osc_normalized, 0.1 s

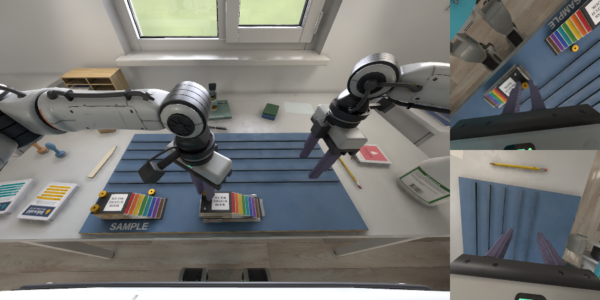R 418 -256 87, 0 0 -100, -100 -1 0, 66. L 331 52 77, 0 0 -100, 55 83 0, 21. Base. Head 0 49. Camera 148 0 458, 66 0 -75, 0 -100 0

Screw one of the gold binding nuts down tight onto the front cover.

[0.000, 0.000, 0.000, 0.000, 0.000, 0.000, -0.04, 0.000, 0.000, 0.000, 0.000, 0.000, 0.000, 0.49, 0.000, 0.000, 0.000, 0.000, 0.000]
